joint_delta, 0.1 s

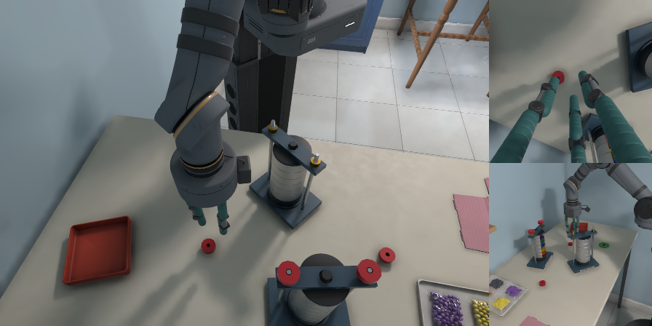R joints 51 3 44 93 -13 50 -100, 401 -454 94, 0 -1 -100, -56 83 0, 40. Torso joints 796. Base. Camera 668 -539 657, -50 30 -81, 54 84 -2

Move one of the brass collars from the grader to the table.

R488498395587492528502500 B500500500
